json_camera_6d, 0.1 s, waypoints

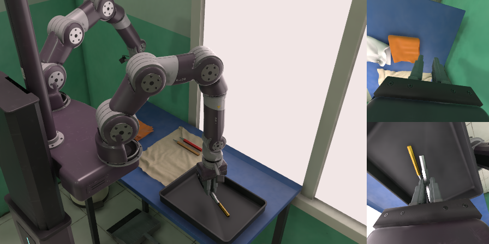R 94 238 1350, -2 82 58, -92 22 -33, 14. L -187 -143 1723, 3 78 63, 68 -47 56, 25. Base. Camera 1041, 1 -82 -58
{"right": {"position": [0.094, 0.238, 1.350], "rotation": [0.397, 0.534, -0.746, -0.918, 0.217, -0.333], "gripper": 0.014}, "left": {"position": [-0.187, -0.143, 1.723], "rotation": [-0.732, -0.409, 0.546, 0.681, -0.474, 0.558], "gripper": 0.025}, "base": [0.000, 0.000, 0.000]}

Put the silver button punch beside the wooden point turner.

{"right": {"position": [0.075, 0.185, 1.404], "rotation": [0.483, 0.514, -0.709, -0.876, 0.263, -0.405], "gripper": 0.007}, "left": {"position": [-0.188, -0.143, 1.724], "rotation": [-0.732, -0.408, 0.546, 0.681, -0.474, 0.559], "gripper": 0.025}, "base": [0.000, 0.000, 0.000]}
